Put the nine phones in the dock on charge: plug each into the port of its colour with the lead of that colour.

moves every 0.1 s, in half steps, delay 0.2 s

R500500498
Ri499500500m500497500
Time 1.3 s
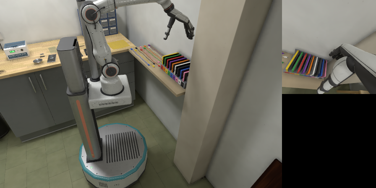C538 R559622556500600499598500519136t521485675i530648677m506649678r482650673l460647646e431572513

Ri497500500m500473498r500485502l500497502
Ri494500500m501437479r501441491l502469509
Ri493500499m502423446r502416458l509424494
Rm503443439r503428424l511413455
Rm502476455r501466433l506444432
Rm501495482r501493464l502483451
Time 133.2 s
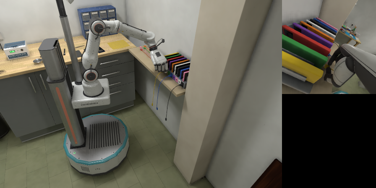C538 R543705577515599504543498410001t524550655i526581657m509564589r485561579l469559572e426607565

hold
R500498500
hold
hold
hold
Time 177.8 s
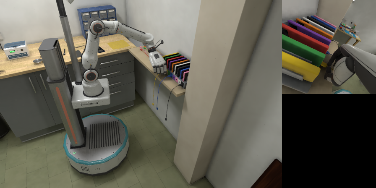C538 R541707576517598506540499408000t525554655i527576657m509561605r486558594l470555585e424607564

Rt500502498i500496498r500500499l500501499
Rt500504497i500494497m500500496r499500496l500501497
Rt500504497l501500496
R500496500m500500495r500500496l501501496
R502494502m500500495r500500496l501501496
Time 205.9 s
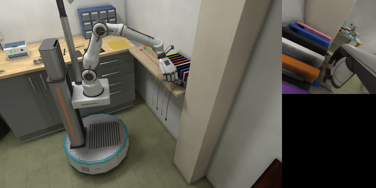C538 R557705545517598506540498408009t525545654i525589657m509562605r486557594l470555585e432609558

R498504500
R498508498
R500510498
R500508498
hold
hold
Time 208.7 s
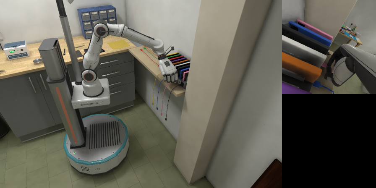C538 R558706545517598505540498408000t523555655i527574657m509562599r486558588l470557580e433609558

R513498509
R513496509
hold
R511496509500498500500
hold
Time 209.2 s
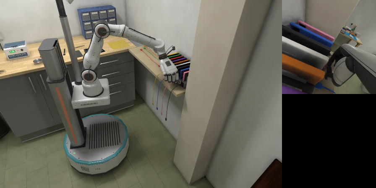C538 R559706545517598506539498408000t523555654i527574657m509562598r486558587l469557579e435610558

Rr500500499
hold
hold
R504496506t502502499i500498498m500500501r500500501l501499501
R496496502t502496500i499505499m500500503r500500503l500500502
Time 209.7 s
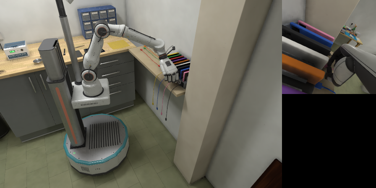C538 R559706545517598506539499408000t523555654i527574657m509562598r486558587l469557579e435610558

R494496500t501490501i498512499m500498506r500498504l500500504
Rt500489502i498513500r500498504l500500504
R498496498t500492500m500500503r500500503
R498494498t500497500m500501502r500501502
R496488498m500501502r500501502l501499501
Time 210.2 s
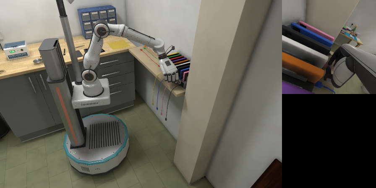C538 R559706546517598506540498408004t524548655i525585656m509561603r486556591l469557582e434610558

R494484498t500501500i500499499
R490482499t500497500i500502500l501499501
R488486497500498500500
R478482498498494500500t500497500i500502500
R466474499496492500500
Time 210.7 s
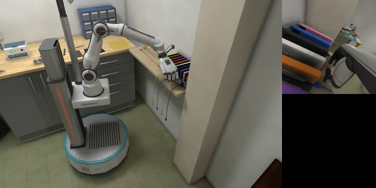C538 R558703545517598506540498408009t524545655i525589657m509561605r486557594l470556584e432609558

R451466510496488500500
R440464523496484500500
R433466546496480500500
R431472566496478502500
R429478588498474502500
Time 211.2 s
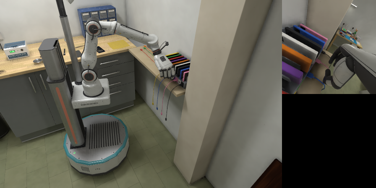C538 R547697547517598504548495413013t524542655i525591657m509562605r486557594l470555585e419605557

R428484606500472502500
R427488616500470502500
R428490620500470502500
R428488620502470504500
R430488620502470504500
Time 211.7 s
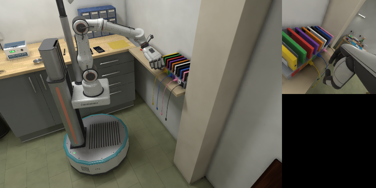C538 R528691571516599505568492427013t524542655i525591657m509562605r486557594l470555585e399603554

R436492622502466504500
R442494625504464504500
R454496628504462504500
R465498631502458504500
R477502634502452504500
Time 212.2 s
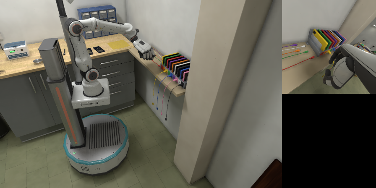C538 R509689604514599508586492450013t524542655i525591657m509562606r486557594l470555585e392603548

R487504639504448502500
R491506639504448502500
R493506639504448502500
R493508639504450502500
R491512637504454502500
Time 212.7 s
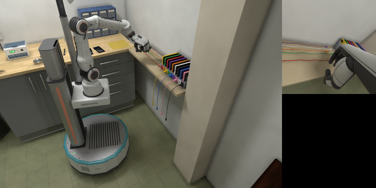C538 R502690640508599512599493491013t524542655i525591657m509562606r486557594l470555585e400603554

R489522631506460500500
R486530628506464500500
R483538614506472502500
R484542600504478502500
R486540575504484500500
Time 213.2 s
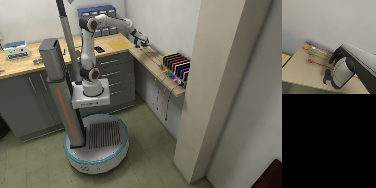C538 R498695676501599513595495530013t524542655i525591657m509562606r486557594l470555585e411605571

R490534555504490500500
R495524535504494500500
R497514516
R500506504
hold
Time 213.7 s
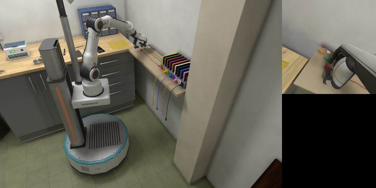C538 R495704695498599514590496543013t524542655i525591657m509562606r486557594l470555585e418610583

R500500498502500500500
hold
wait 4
R500496496
hold
hold
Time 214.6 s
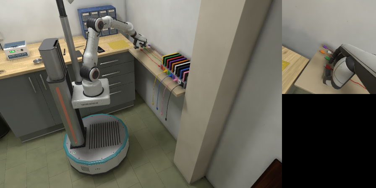C538 R495705696499599515590495543013t524542655i525591657m509562606r486557594l470555585e418610584

hold
R508506497t501502500i500499500
R514514495t500505499i500497499m500500499r500500499l500500499
R517520493t500503500i500498500m499500500r499500500l500500501
R517522493502502500500t500503499i500497499m500500499r500500499l500500499
R510518495t501505498i501495498m500500496r500501496l500501497
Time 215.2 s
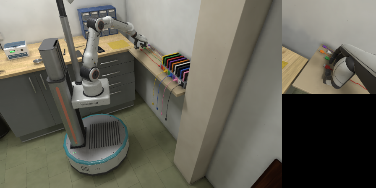C538 R496707695499599515590495543011t525544655i525590657m509562605r486557594l470555584e419610584

R502512498t501508497i501492496m500500495r500500496l501500496
R498504498500500500500t500498501i500501501m500500502r500500501l500500501
Rm500500503
hold
Rt500501501i500498501m500501502
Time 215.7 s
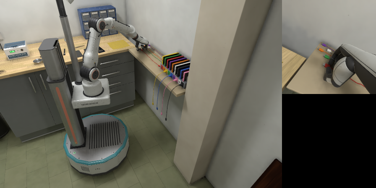C538 R499711695498599516590495542001t525550652i526584654m509561601r486557590l470556582e420611586

Rt500506500i500495500r500500501
Ri500495500
Rt500504500i501494500
R500498498t500502500i501494500
Rt500499499i500498498
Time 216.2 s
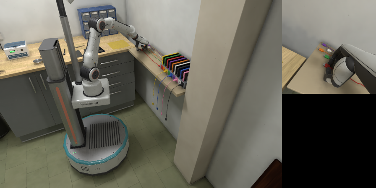C538 R499711695498599516590495542002t525550655i525585657m509562605r486557594l469556584e420611586

Rt500503497i500496496m500500496r500501497l501500497
Rt501507496i501493495m500499495r500500496l501501496
Rt501508496r500500496
R500494498t501509497i501492497m500500495r500500496l501501496
R500490498m500500495r500500496
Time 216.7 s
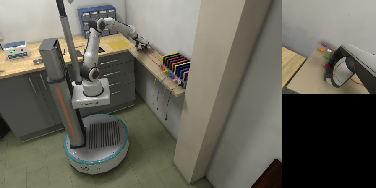C538 R499711695498599516590495542001t525550654i526582656m509562602r486557591l470556582e420611586

R498482498r500500496l501501497
R498476498t501509496m500500496r499501496l500501497
R498480498m500500496r499501496l500501497
R500488498
Rm500501496r500501496l500501497
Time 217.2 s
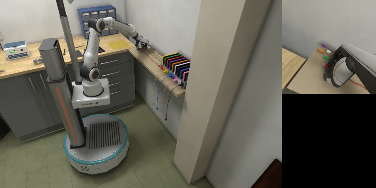C538 R499708695498599516590495542000t525550655i526582656m509561596r486557586l470558577e420611585

hold
hold
R498496498t502514493i503487493m500501499r499502499
R498492498t503519490i504483490
R500482496t503520490i504482490m500501499
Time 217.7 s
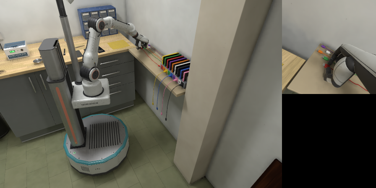C538 R499707695498599516590495542001t525550654i526582656m509563590r486558581l469559573e420610585

R500474494500502500500i502481490r500502499
R499460492500504500500
R499448492500506500500t503519490i498481489l500500499
R499432488500508500500
R499418484500510500500
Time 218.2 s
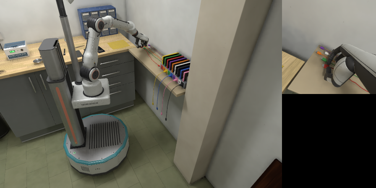C538 R499702694499599516591495541000t524552654i530582658m509564589r486561580l469559573e419610583

R501404482498512500500
R500388480498514500500
R500376476498516500500
R500366474500518500500
R502358470500520500500
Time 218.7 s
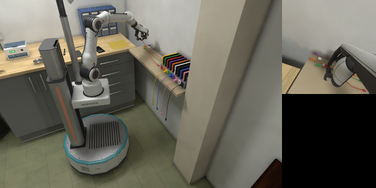C538 R499679690500599516595495531000t525551655i526582658m509564589r486561579l469559572e415607578

R501354466498522500500
R501364458498526500500
R500376450498528500500
R497390436498530500500
R496404428498534500500
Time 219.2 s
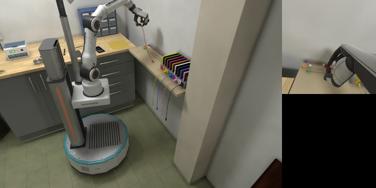C538 R500642682504599516599494511000t525551655i526582658m509564589r486561579l469559572e413607577

R495420416498538500500
R493436408496540502500
R491450394496542502500
R493466388496544502500
R494490380496548502500
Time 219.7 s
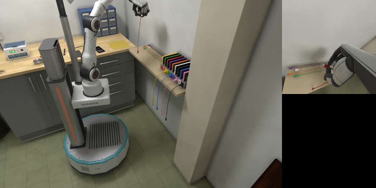C538 R500618661509598515597494478000t525551655i526582658m509564589r486561579l469559572e413607576

R498512380496548500500
R502532381496544500500
R509546385496542502500
R515562394496538502500
R520574402496536502500
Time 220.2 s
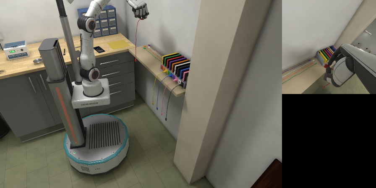C538 R499617631514598511580495441000t525551655i526582658m509564589r486561579l469559572e407604565

R525590408496532502500
R530600419496528500500
R534612429498526500500
R539620437498522500500
R542624446498518500500
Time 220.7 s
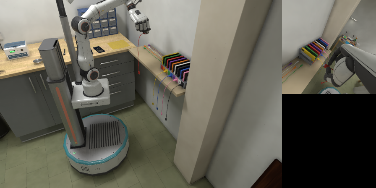C538 R506638606516598507559496419000t525551655i526582658m509564589r486561579l469559572e401603555

R542624454498516500500
R541616465500514498500
R540612471500510498500t503519490i504480487
R538604477500508498500
R535592483500508498500
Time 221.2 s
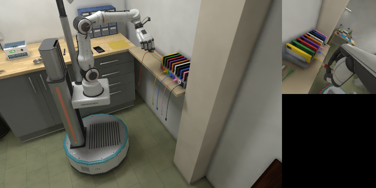C538 R517670593516599505545497411000t525551655i526582658m509564589r486561579l469559572e404603557

R529580490500506500500
R526568494498504500500
R522556500
R518544505
R514534503502500498500
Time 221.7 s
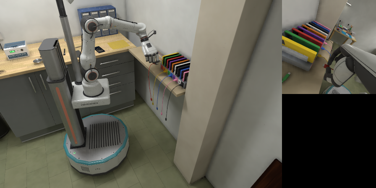C538 R526694590516599503540497408000t525551655i527582658m509564589r486561579l469559572e414604563

R508524501
R504516502
R504508502
R502502500
hold
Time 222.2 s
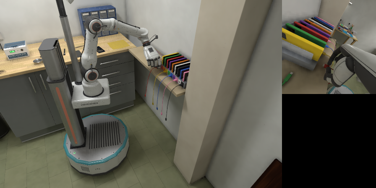C538 R530702591517599504539497408000t525551655i527582658m509564589r486561579l469559572e419606566

hold
hold
hold
hold
hold
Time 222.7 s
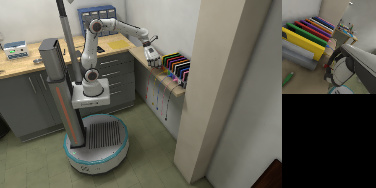C538 R530703591517598504539497408000t525551655i527582658m509564589r486561579l469559572e420606567

hold
hold
hold
hold
hold
